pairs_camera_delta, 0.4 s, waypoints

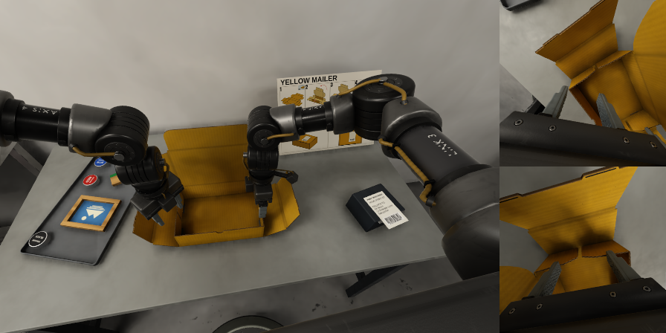R 32 109 723, 0 65 76, 11 75 -65, 85. L -218 125 625, 0 61 79, 62 -62 48, 55. Base. Head -12 50. Camera 711, 0 -64 -77

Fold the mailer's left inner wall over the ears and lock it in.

R: position x=+0 y=+3 z=+6 rotation rx=-0.6 ry=+0.1 rz=+0.0 grip=+1 | L: position x=-102 y=-23 z=+22 rotation rx=+7.5 ry=+22.2 rz=+26.2 | base forward=+0 left=+0 turn_left=+0.0
